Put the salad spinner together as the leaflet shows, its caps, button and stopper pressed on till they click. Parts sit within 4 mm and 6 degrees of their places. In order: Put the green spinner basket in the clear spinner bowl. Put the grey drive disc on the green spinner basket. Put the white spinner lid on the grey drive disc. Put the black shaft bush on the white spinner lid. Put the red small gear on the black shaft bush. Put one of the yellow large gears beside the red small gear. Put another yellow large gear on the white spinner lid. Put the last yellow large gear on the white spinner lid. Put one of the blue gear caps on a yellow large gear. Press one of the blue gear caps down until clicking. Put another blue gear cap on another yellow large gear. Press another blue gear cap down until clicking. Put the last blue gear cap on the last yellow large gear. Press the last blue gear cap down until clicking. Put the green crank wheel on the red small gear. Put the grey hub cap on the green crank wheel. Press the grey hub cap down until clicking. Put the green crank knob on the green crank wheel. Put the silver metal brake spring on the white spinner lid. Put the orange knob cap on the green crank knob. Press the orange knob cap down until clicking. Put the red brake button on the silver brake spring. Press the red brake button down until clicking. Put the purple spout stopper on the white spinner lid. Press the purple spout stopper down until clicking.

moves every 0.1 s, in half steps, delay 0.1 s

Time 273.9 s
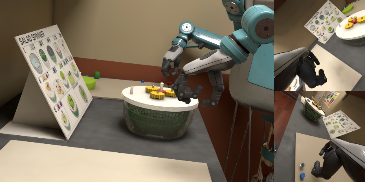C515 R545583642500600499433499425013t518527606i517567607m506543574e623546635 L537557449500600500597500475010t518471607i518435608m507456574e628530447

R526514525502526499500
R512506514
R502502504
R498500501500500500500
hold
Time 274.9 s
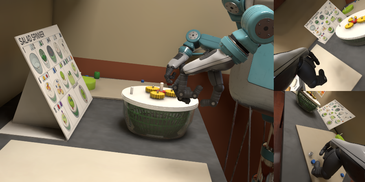C515 R552593650500600500420500441013t518527606i517567607m506543574e629546631 L537557449500600500597500475010t518471607i518435608m507456574e628530447

R500534500501500502500e504494503
R500524500
R500512500
hold
hold
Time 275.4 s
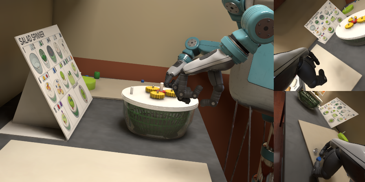C515 R552599650500600500420500441013t518527606i517567607m506543574e630545631 L537557449500600500597500475010t518471607i518435608m507456574e628529447

Rt500502500i500498500
Rt500505500i500495500
hold
Ri501495500
Rt500502500i501495500
Ri501495500
Rt500502500i500495500
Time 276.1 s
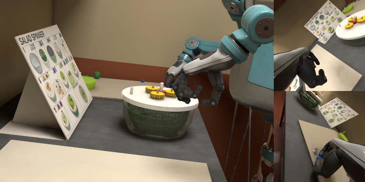C515 R552599650500600500420500441005t518532606i518560608m506543574e630545631 L537557449500600500597500475010t518471607i518435608m507456574e628529447

Rt500499499i500500499
Rt500502498i500498498m500500498
Rt501504497i501497497m500500497
Rm500500497
Rt501504499i501495498m500500497
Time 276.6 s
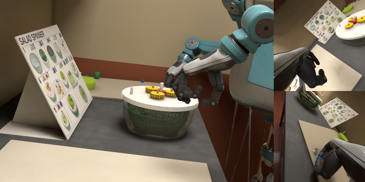C515 R552599650500600500420500441003t518533605i518558607m507543572e630545631 L537557449500600500597500475010t518471607i518435608m507456574e628529447

Rt500504499i501494498m500500497
Rm500500497
Rm500500497
hold
Rm500500497
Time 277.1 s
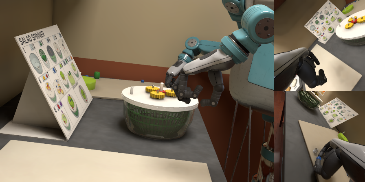C515 R552599650500600500420500441002t518534606i519558608m507543568e630545631 L537557449500600500597500475010t518471607i518435608m507456574e628529447

hold
R497496499
R494484496m500501498
R481474489
R466470477
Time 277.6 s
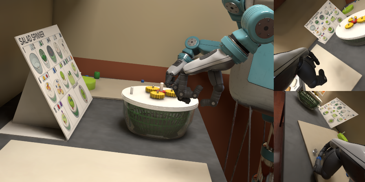C515 R551598650500600500420500441002t518534606i519558608m507544564e630545631 L537557449500600500597500475010t518471607i518435608m507456574e628529447

R450464462500496500500
R435460445500490500500
R425456435500484500500
R425454430500482500500
R431456425498482501500e432512525
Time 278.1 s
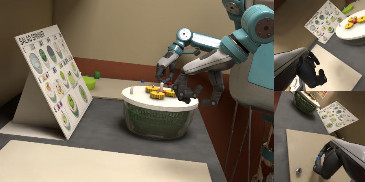C515 R538588639500600500424500436003t518534606i519558608m507544563e622545637 L537557449500600500597500475010t518471607i518435608m507456574e628529447

R436456420498480501500e428512521
R440456416500480500500
R444456411500480500500
R451458411498480501500
R456456408498478501500
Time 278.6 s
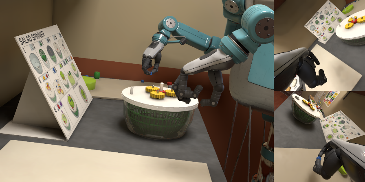C515 R523578620500600501435501424003t518534606i519558608m507544563e602547643 L537557449500600500597500475010t518471607i518435608m507456574e628529447

R463458404500478500500
R469458402500478500500
R477460400498478501500
R484460396498476501500
R492462394498476501500
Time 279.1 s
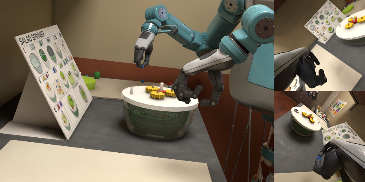C515 R512566593500600501452501412003t518534606i519558608m507544563e579545645 L537557449500600500597500475010t518471607i518435608m507456574e628529447

R498464394498478501500
R507466394498478501500
R514468394498478501500e414478467
R523474394497478499500e418478461
R530478395497478499500e423480454
